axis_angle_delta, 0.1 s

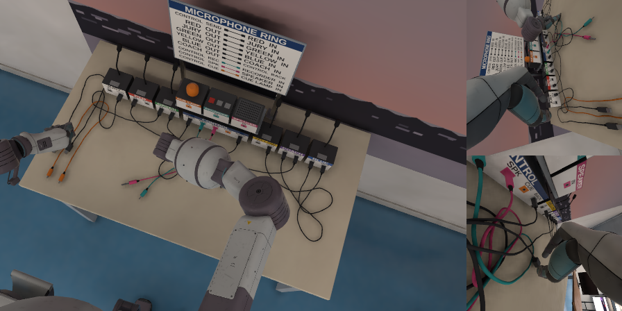R 632 -80 38, -36 -48 -80, 65 -74 15, 11, tips 22 35 153, 23 80 155, 8 55 93. L 552 457 215, 61 36 -70, -50 86 1, 12, tips 21 -35 153, 23 -81 154, 8 -54 93. Base. Camera 218 -181 1477, 34 5 -94, 34 -94 7

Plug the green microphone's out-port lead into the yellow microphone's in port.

right position: 0.1 -0.2 -0.4; rotation: -0.26 -0.26 0.93 0.7; gripper: 1.2; thumb: 0.0 -0.1 -0.1; index: 0.0 0.0 0.0; middle: 0.0 0.0 0.0
left position: 0.0 0.0 0.0; gripper: 1.2; thumb: 0.0 0.0 0.0; index: 0.0 -0.1 0.0; middle: 0.0 0.0 0.0
base: 0.0 0.0 0.0
